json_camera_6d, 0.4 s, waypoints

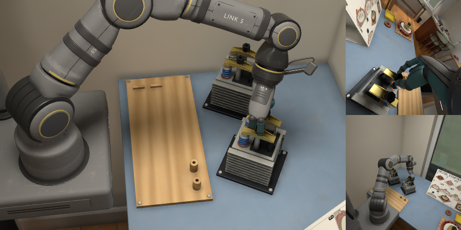R 185 25 1159, 5 56 83, -46 75 -47, 3, tips 11 28 104, 22 50 105, 6 37 53. Base. Camera 1071, 0 -64 -77
{"arm": {"position": [0.185, 0.025, 1.159], "rotation": [0.888, 0.353, -0.294, -0.456, 0.753, -0.474], "gripper": 0.003, "thumb": [0.011, 0.028, 0.104], "index": [0.022, 0.050, 0.105], "middle": [0.006, 0.037, 0.053]}, "base": [0.000, 0.000, 0.000]}

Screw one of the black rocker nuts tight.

{"arm": {"position": [0.187, 0.025, 1.159], "rotation": [0.888, 0.356, -0.291, -0.457, 0.755, -0.471], "gripper": 0.009, "thumb": [0.008, 0.024, 0.104], "index": [0.016, 0.054, 0.105], "middle": [0.006, 0.037, 0.052]}, "base": [0.000, 0.000, 0.000]}
